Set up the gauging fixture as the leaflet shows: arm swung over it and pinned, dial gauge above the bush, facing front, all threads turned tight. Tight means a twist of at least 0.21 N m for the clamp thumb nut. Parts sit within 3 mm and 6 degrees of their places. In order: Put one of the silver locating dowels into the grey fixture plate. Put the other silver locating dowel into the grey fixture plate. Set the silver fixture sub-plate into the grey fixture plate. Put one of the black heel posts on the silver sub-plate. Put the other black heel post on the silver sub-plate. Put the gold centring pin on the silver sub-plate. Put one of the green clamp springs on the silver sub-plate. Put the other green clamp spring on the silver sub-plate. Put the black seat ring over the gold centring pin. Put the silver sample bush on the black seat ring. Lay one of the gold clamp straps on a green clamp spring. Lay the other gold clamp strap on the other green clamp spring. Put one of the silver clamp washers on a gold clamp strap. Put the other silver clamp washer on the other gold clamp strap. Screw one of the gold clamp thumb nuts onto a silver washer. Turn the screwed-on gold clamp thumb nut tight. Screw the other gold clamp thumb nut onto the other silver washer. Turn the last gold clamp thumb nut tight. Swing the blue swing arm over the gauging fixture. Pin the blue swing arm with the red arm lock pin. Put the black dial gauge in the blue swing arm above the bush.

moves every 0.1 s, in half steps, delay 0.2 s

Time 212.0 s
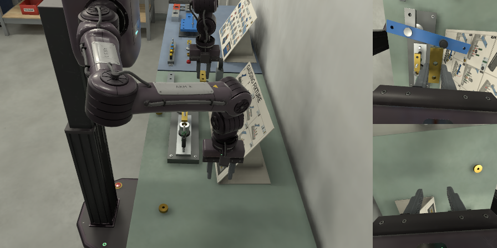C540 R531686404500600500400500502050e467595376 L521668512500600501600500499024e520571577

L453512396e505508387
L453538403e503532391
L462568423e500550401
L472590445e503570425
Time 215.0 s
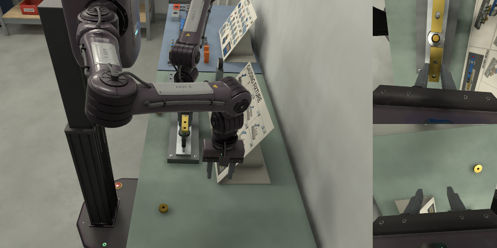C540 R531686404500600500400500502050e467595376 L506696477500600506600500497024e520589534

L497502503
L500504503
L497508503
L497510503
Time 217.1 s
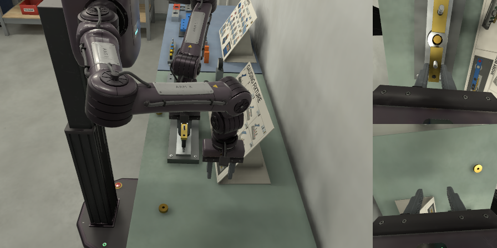C540 R531686404500600500400500502050e467595376 L506705477500600506600500498024e520599534

hold
hold
hold
hold
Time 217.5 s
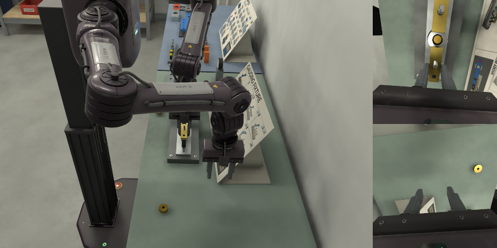C540 R531686404500600500400500502050e467595376 L506705477500600506600500498032e520599534

L498494501
L498476501
L498454504
L499428506
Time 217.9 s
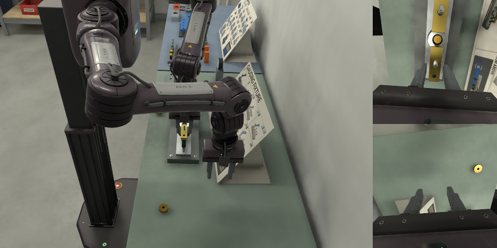C540 R531686404500600500400500502050e467595376 L506703477500600506600500498034e520598535

L501406510498500501503
L506394526e507418536
L514396548500500500500e499388545
L520416574e497402568
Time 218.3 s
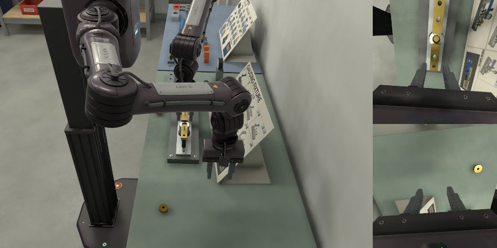C540 R531686404500600501400500502050e467595376 L507684479500600506600500498035e522585541

L528442596500500500500e500438597
L534474610498500501500e501472611
L538498617498500501500e497490612
L542512616e490498607
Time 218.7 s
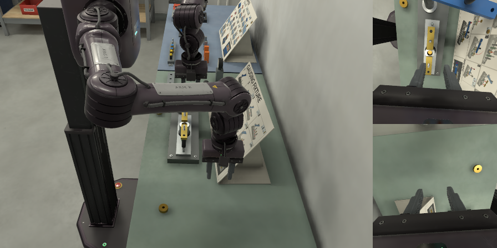C540 R531686404500600501400500502050e467595376 L513671498500600505600500498037e521570561

L547516609e484504602
L553518604499500498500e477512595
L562518599e475516589
L571518594e475516573
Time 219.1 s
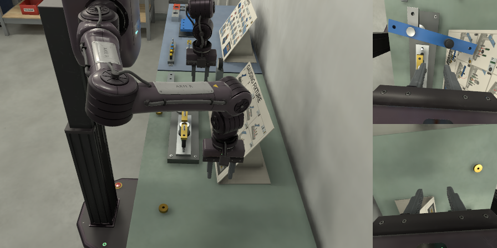C540 R531686404500600500400500503050e467595376 L524675523500600503600500498037e517571585

L578518591498500501500e477512553
L586518584e482510538
L590520576499500498500e493512519
L589532569e504522505
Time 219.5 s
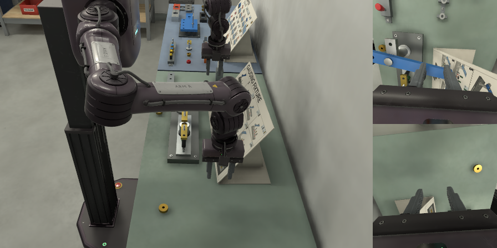C540 R531686404500600500400500502050e467595376 L541679542499600502600501498037e512574599

L587546563499500498500e510544502
L575568555e518558490
L560586547499500498500e522562479
L544600531e524568472
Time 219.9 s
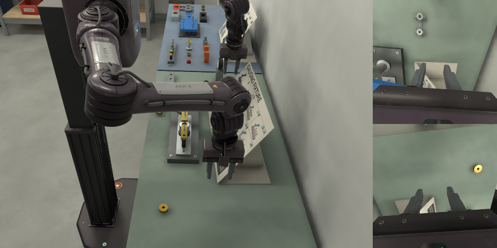C540 R531686404500600500400500502050e466595376 L560690556499600501600501498037e513582599

L528606521499500498500e523576468
L515600511e513580471
L505584503e505568475
L500560500
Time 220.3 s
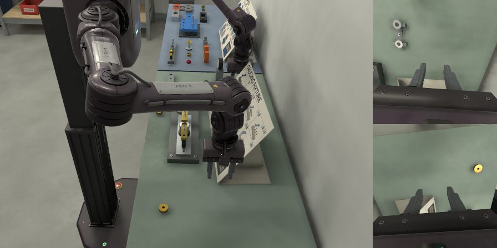C540 R531686404500600500400500502050e466595376 L568712562499600501600501498037e517597594

L499538498499500498500
L497516500
L497504500
hold
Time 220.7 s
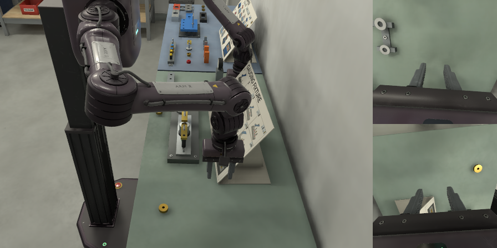C540 R531686404500600500400500502050e466595376 L568721562500600500600500497037e517604591

hold
B499500500
B490502500
B475506499
B461510499
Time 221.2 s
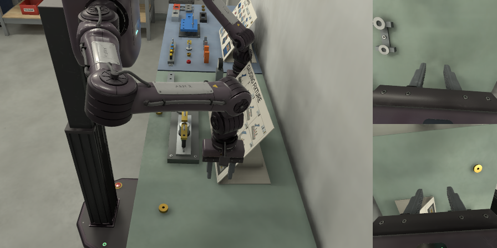C540 R531686404500600500400500502050e465595376 L568722562500600500600500497037e516604591

B453511499
B452511499
B460510499
B474507499
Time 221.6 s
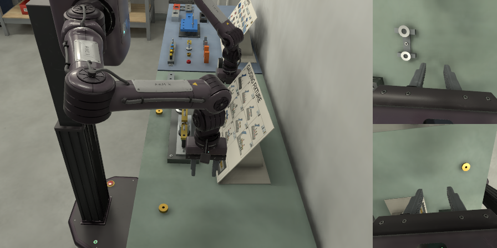C540 R513685409500600500400500503050e445595381 L550721566500600500600500497037e497604597

L513508497
hold
hold
hold
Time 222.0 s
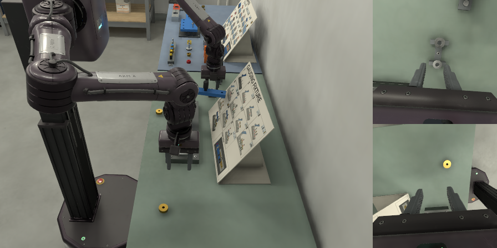C540 R503685412501600500400501503050e440595383 L540721569500600500600500497037e491605597

hold
hold
hold
hold
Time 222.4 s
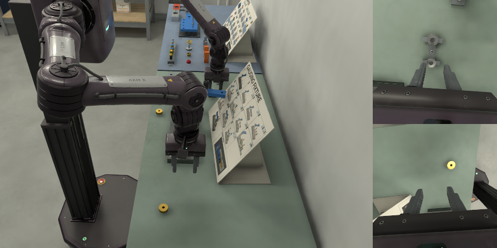C540 R504686411500600500400500503050e439595383 L542721568500600500600500497037e491604598

hold
hold
L495506504
L492512506
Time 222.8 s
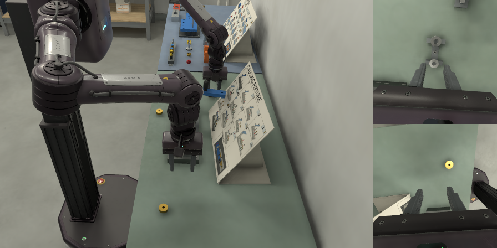C540 R504686411500600500400500503050e439595383 L542722568500600500600500497037e491604598

L492514506
L497514505499500498463
L498512504
L498506501
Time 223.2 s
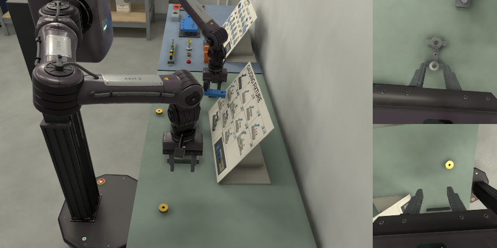C540 R504685411500600500400500503050e439595383 L541724569500600500600500497037e491606597

hold
hold
L497500503
hold
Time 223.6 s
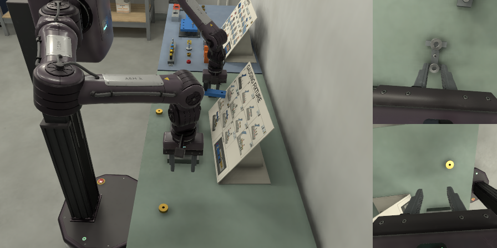C540 R504686411500600500400500503050e439595383 L541726569500600500600500497021e491607597

hold
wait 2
R496500501500496500496 L497482503
R493500501500490500500 L496460501
R489502499500482500500 L495430497
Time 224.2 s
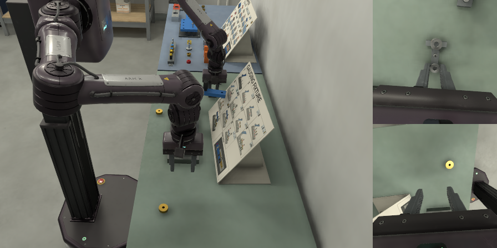C540 R504686411500600500400500503050e439595383 L541725569500600500600500497021e491606598

R487504497499472498500 L491408492
R486506496499462498500 L482394484e495436522
R486508496500454500500 L473394473501498502500
R485510494500444500500 L458404456
